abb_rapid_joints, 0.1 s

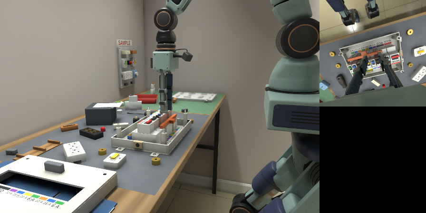R joints -4 19 1 124 0 36 6, 415 40 903, 0 1 -100, 0 100 1, 37. Torso joints 339. Base. Camera 140 797 1093, 36 -90 -23, -93 -36 -2
MoveAbsJ [-4.2,19.1,1.5,124.3,0.2,36.4,5.5], vmax, fine, tool0;
g_MoveTo 37.2;
Set_torso [339.2];
Set_base [0.0,0.0,0.0];

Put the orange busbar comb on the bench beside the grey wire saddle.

MoveAbsJ [-0.9,17.6,0.5,126.6,0.2,35.8,1.4], vmax, fine, tool0;
